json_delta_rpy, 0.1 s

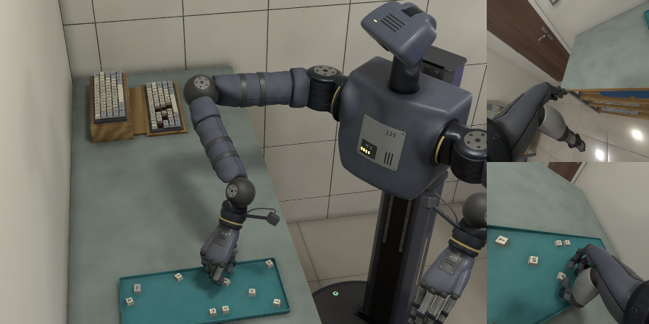R 553 -135 24, 0 0 -100, 97 22 0, 9, tips 17 30 106, 18 64 108, 6 43 74, -10 40 66, -21 39 59. L 460 351 223, 0 0 -100, -100 0 0, 96, tips 15 12 123, 21 -106 124, 4 -106 125, -13 -107 122, -28 -104 102. Base. Camera 1396 694 1284, -59 -54 -61, -68 74 1

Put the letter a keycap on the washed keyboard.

{"right": {"position": {"x": -0.5, "y": 0.3, "z": -4.3}}}
